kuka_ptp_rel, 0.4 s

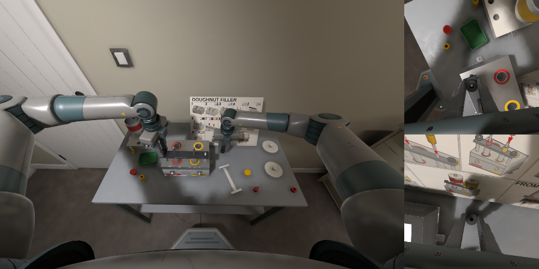R joints 72 29 -95 93 -107 77 -112, 601 -127 26, 0 0 -100, -1 -100 0, 29. L joints 84 43 -92 125 -97 88 -22, 484 181 182, 0 0 -100, 97 -24 -1, 29. Torso joints 781. Base. Head 0 49. Camera 134 0 703, 66 0 -75, 0 -100 0

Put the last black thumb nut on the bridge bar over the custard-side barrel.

R: PTP_REL {A1 3.81, A2 0.60, A3 0.16, A4 4.81, A5 2.59, A6 2.56, A7 -9.05}
R: GRIP(0.0)
L: GRIP(18.8)
